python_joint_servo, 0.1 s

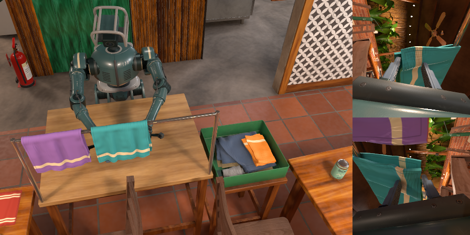R joints 86 4 -96 30 -65 -34 52, 819 -73 1060, 88 21 42, 45 -15 -88, 49. L joints 96 7 -122 43 -33 -47 46, 805 94 1067, 90 -12 43, -44 -17 88, 51. Torso joints 253. Base. Camera 1839 37 2242, -71 14 -69, 19 98 1
right.servo_j([1.503, 0.070, -1.672, 0.530, -1.136, -0.589, 0.901])
right.gripper.move(0.049)
left.servo_j([1.682, 0.124, -2.133, 0.755, -0.575, -0.818, 0.806])
left.gripper.move(0.051)
torso.move(0.253)
base.move(0.000, 0.000, 0.000)

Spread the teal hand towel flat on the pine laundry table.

right.servo_j([1.510, 0.076, -1.664, 0.541, -1.124, -0.582, 0.882])
left.servo_j([1.690, 0.129, -2.129, 0.765, -0.570, -0.814, 0.797])
